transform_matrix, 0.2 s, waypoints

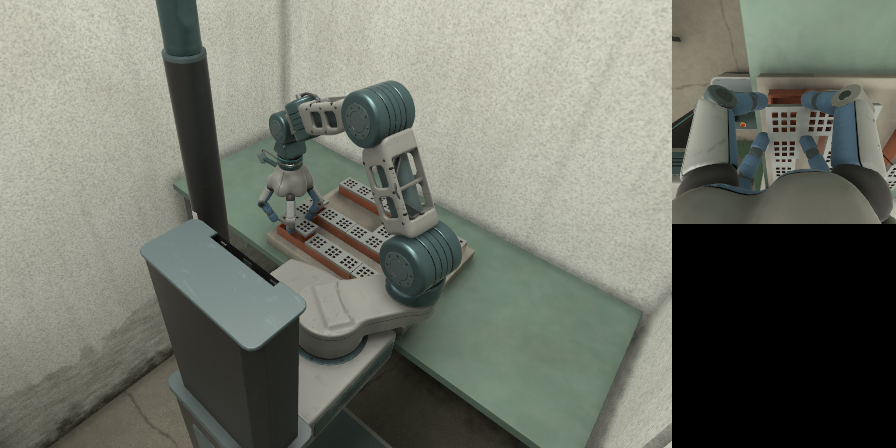R 260 311 95, 0 -1 -100, 72 -70 0, 67, tips 0 -41 156, 43 0 157, 0 45 157, -43 0 157. Base. Camera -361 -329 857, 59 47 -66, 66 -75 6
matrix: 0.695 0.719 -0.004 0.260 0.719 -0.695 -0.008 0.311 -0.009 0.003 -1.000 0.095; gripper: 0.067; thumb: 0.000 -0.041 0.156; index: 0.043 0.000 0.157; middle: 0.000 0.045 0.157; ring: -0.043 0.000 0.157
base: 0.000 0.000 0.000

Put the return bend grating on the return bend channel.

matrix: 0.696 0.718 -0.003 0.261 0.718 -0.696 -0.001 0.313 -0.003 -0.002 -1.000 0.094; gripper: 0.053; thumb: 0.000 -0.039 0.155; index: 0.032 0.004 0.154; middle: 0.000 0.029 0.153; ring: -0.032 0.004 0.154
